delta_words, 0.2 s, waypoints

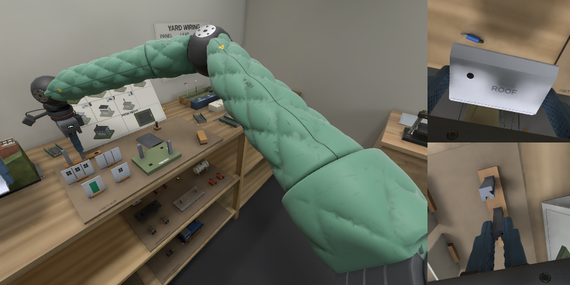R -491 407 563, 0 100 1, -73 0 69, 11. L -512 321 272, 13 98 -12, 68 0 73, 105. Camera 481, 0 56 83, 100 -1 0

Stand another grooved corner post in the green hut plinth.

R right 14 up 36 near 2 tipnear 1 ccw 1 close 11 L right 0 tipaway 0 close 10
